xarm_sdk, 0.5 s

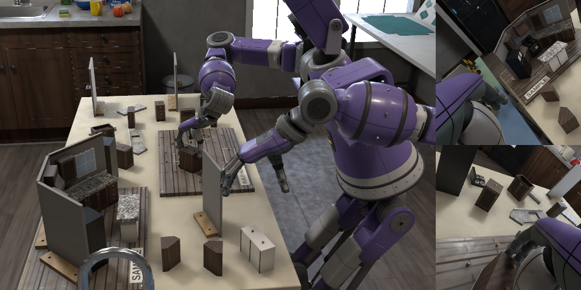R 445 -159 79, 0 0 -100, 72 -70 0, 57, tips 15 10 125, 24 83 126, 6 82 126, -10 42 56. L 348 424 289, 0 0 -100, -98 18 0, 96, tips 15 12 123, 21 -106 124, 4 -106 125, -13 -107 122. Base. Camera 534 1313 831, -11 -89 -44, -99 12 1
right.set_servo_cartesian([445.4, -159.0, 79.4, 179.9, 0.3, 45.8])
right.set_gripper_position(509)
right.move_thumb(15.3, 10.0, 124.6)
right.move_index(24.0, 82.5, 125.8)
right.move_middle(6.2, 82.3, 125.6)
right.move_ring(-10.3, 42.3, 56.4)
left.set_servo_cartesian([347.6, 424.2, 288.6, 179.9, 0.3, -100.2])
left.set_gripper_position(850)
left.move_thumb(15.1, 12.0, 123.1)
left.move_index(21.1, -105.7, 124.2)
left.move_middle(4.0, -106.2, 125.3)
left.move_ring(-12.5, -106.9, 121.5)
base.move(0.0, 0.0, 0.0)

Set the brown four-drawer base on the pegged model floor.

right.set_servo_cartesian([451.3, -188.7, 121.7, 179.9, 0.2, 44.3])
right.set_gripper_position(638)
right.move_thumb(15.3, 3.7, 124.7)
right.move_index(24.0, 90.5, 125.8)
right.move_middle(6.3, 90.3, 125.6)
right.move_ring(-10.2, 40.4, 64.9)
left.set_servo_cartesian([347.5, 424.2, 288.8, 179.9, 0.3, -100.2])
base.move(0.1, 0.1, 0.0)
